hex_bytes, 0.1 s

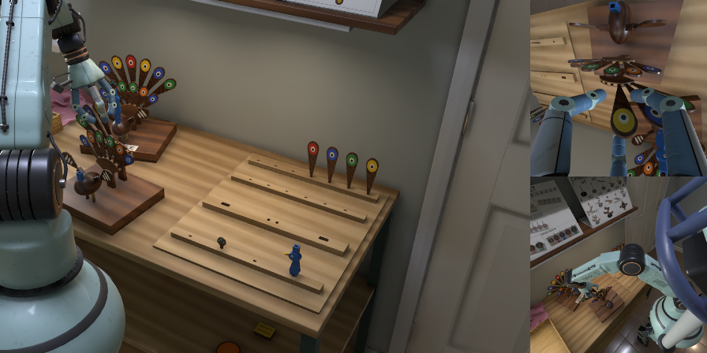R -403 702 1311, 30 94 -14, -45 27 85, 41, tips 0 -29 147, 24 14 146, -25 15 147. Base. Camera 919, 2 56 83, 100 -3 0

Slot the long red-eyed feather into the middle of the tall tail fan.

7D77C379C800800800B18800800800800800800800800800800800800
